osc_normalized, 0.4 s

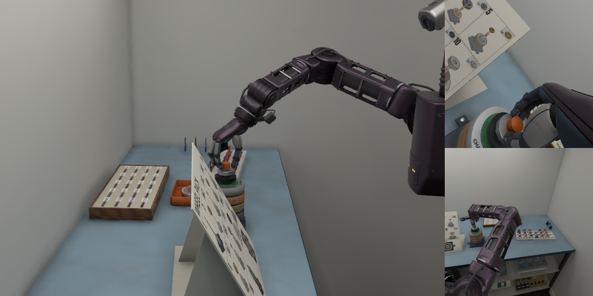R 575 -26 1080, 1 0 -100, 90 44 1, 23, tips 13 20 104, 20 55 105, 6 57 105, -8 36 47, -18 35 43. Base. Camera 385 1322 1492, 14 -95 -26, -99 -15 2

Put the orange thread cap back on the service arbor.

[-0.005, -0.001, 0.148, 0.000, 0.000, 0.000, 0.00, -0.001, -0.028, 0.000, 0.000, 0.039, 0.001, -0.002, 0.040, 0.000, 0.004, 0.000, 0.040, 0.002, -0.004, 0.039, 0.000, 0.000, 0.000]
